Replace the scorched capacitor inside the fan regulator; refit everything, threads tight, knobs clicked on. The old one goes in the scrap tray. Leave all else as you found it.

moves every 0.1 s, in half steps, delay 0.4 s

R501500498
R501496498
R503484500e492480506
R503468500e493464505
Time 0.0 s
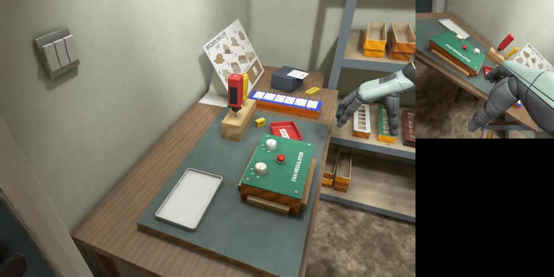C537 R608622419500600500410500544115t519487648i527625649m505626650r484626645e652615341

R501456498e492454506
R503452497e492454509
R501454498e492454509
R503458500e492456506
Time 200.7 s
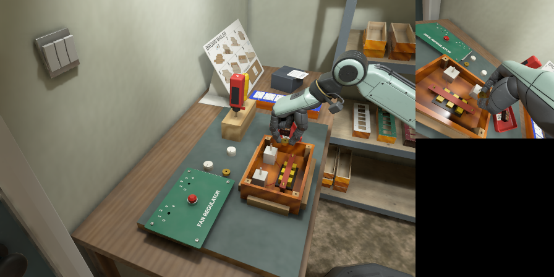C537 R553631418500600500409499542008t519537648i522573650m508554576r486552567e651601370

hold
R501500498
hold
hold
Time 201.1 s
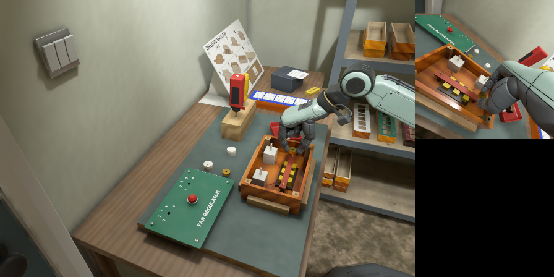C537 R557639418500600500409500542008t519537648i522573650m508554576r486552567e658600366

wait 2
R503500500
hold
Rt503518495
hold
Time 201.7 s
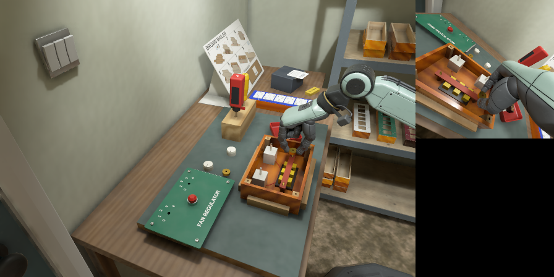C537 R557639418500600500409500542008t519537648i522573650m508554576r486552567e658600366

R500502500
R500506500
R500506500
R500504500
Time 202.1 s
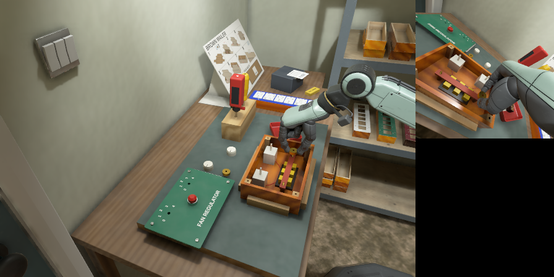C537 R557639418500600500409500542008t519537648i522573650m508554576r486552567e658600365

R500504500
hold
hold
hold
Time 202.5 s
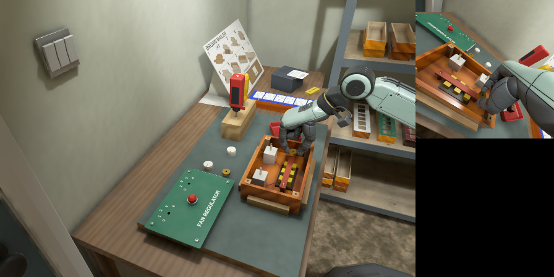C537 R557640418500600500409500542008t520537648i522573650m508554576r486552567e658600365

hold
R500500500499500502500
hold
R502502501
R500504500500508500500
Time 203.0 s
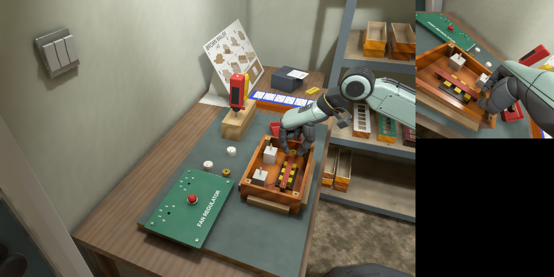C537 R557641418500600500409500542008t520537648i522573650m508554576r486552567e658600365

R500504500502520501500
R500502500502530501500
R500502500500534500500t504518495i502483495
R500502500500526500500
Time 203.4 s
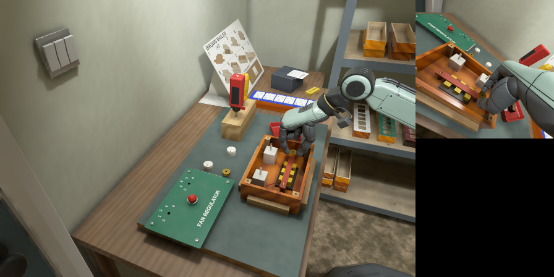C537 R557641418500600500409500542008t520537648i522573650m508554576r486552567e659600365

R500500500500512500500
hold
hold
Rt502514496i502487496
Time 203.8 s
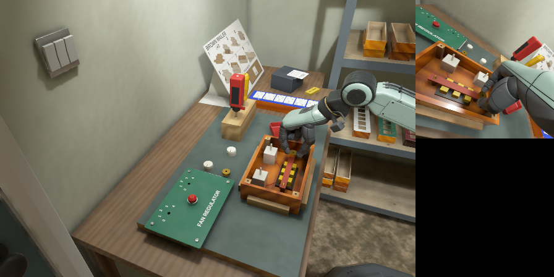C537 R558641418499600500420499560008t519537648i522573650m508554576r486552567e660600365

Rt501505499i501496499
Rt500499500i500501500
hold
Rt500499500
Ri499501500
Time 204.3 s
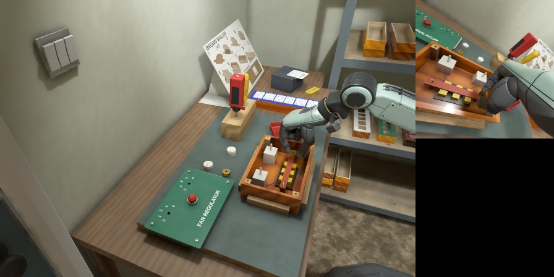C537 R558641418499600500423499564009t520536649i521574651m508554576r486552567e661600365

Rt500498500i499502500
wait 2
Rt500501500i500502500m500501504r500498505
R499502502500498500500i500501499m500498508r500497508
R502504504501486498500t500502500m500499505r500497508
R504504511501472498500m500499507r500499506
R499502520500468500500m500500506
R487500518499470502500m500499504
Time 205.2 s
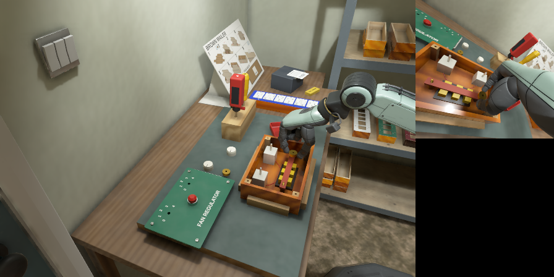C537 R558641418499600500423499564014t520533649i520577651m508554577r487551569e661600365

R476500479500480500500m500500502
R470498443500494500500t500504499
R496498449t504507499
R530498486t503508499
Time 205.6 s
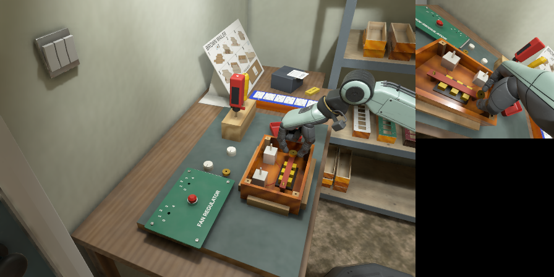C537 R558642420500600501413500550013t520533649i521578650m508552586r487549577e659600365

R545502530t501501500m500500501r500500501
R536500559m500500502
R504502548r500500501
R469502515t500499500i500495499
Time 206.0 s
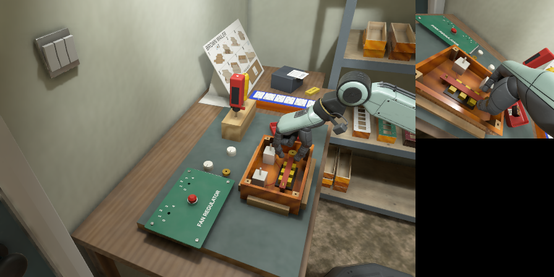C537 R554642413500600501409500542012t519534649i521578650m508552588r487549578e659600366

R453500468i500499500r500500501
R465500436
R497498448
R530498486t504507499
